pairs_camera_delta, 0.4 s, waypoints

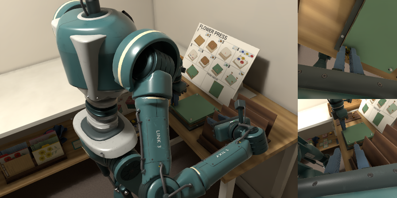R 232 71 895, -26 -20 94, 94 -27 20, 32. L 120 15 1211, 8 80 60, 67 40 -62, 11. Base. Camera 793, -9 -80 -60

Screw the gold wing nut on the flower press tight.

R: position x=+0 y=+0 z=+0 | L: position x=-1 y=+0 z=-1 rotation rx=+4.2 ry=+44.2 rz=+33.2 grip=-11 | base forward=+0 left=+0 turn_left=+0.0
